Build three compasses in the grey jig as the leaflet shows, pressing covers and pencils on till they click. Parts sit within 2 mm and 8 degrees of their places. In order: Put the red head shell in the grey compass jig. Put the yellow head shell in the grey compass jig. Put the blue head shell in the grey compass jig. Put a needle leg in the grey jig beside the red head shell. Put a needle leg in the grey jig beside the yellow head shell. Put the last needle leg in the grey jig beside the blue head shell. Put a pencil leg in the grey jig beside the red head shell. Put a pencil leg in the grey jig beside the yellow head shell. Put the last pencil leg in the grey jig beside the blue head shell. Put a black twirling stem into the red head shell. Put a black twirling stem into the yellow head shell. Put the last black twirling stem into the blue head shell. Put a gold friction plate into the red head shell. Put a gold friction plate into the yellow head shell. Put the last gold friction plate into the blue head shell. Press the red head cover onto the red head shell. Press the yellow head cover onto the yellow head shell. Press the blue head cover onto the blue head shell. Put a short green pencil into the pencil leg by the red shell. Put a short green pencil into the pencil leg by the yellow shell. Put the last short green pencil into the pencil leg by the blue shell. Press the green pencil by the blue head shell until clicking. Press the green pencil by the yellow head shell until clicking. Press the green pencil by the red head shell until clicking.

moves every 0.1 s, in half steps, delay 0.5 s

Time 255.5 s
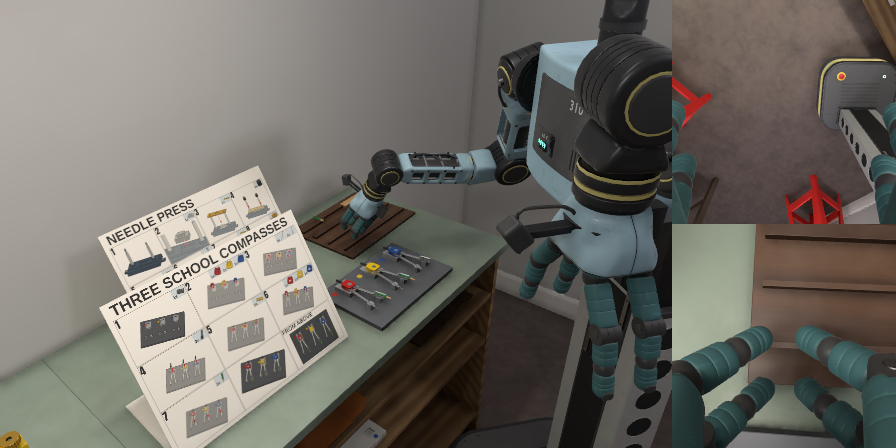C531 R501686559462588528559500581012t519486631i519515631m481514631r481486631e597641556 L554588345500600500482500598112t519566631i519434631m481434631r481566631e629546352

R427508601506504508500
R437516587505504506500
R453522566504502505500
R468522547504502505500
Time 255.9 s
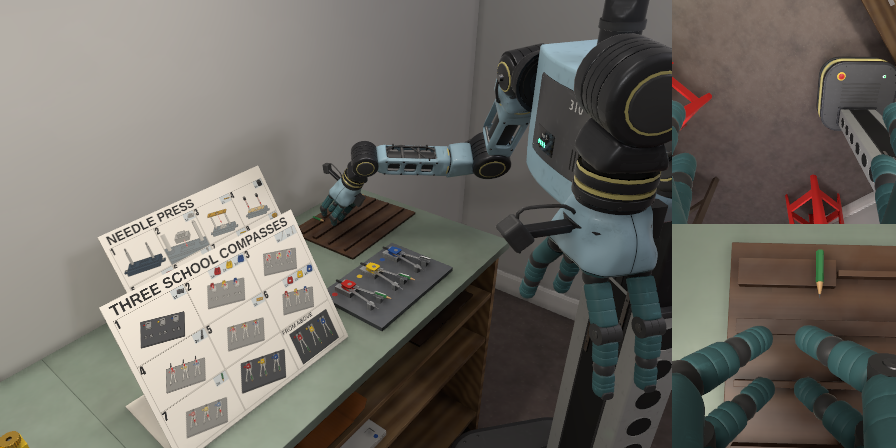C531 R487686577460586531561500579012t519486631i519515631m481514631r481486631e585639560 L554588345500600500482500598112t519566631i519434631m481434631r481566631e630546352

R483520527
hold
hold
hold
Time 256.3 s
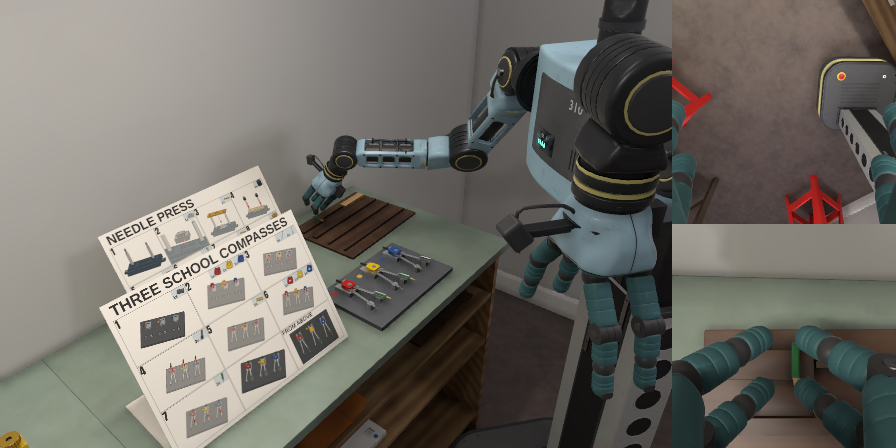C531 R474687594458584534563500578012t519486631i519515631m481514631r481486631e573634562 L554588345500600500482500598112t519566631i519434631m481434631r481566631e630546352

hold
hold
hold
hold
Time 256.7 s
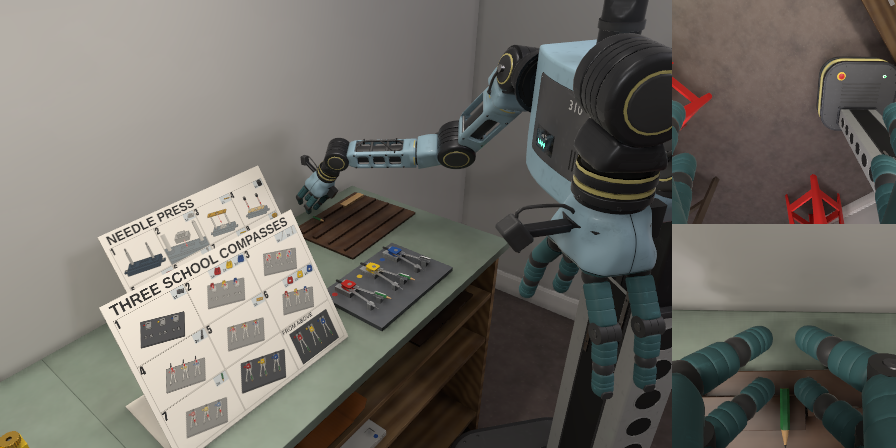C531 R470690600457583535564500577012t519486631i519515631m481514631r481486631e567632561 L554588345500600500482500598112t519566631i519434631m481434631r481566631e630546352

R502500499
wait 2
R497506505504498505500t500505500i500494500m500495500r500506500
R492514509506498508500
R494522508508498509500t500505500i500494500r500506500
R495524504506498508500t500505500i500494500m500495500r500506500
R502520499t500505500i500495500m500495500r500505500
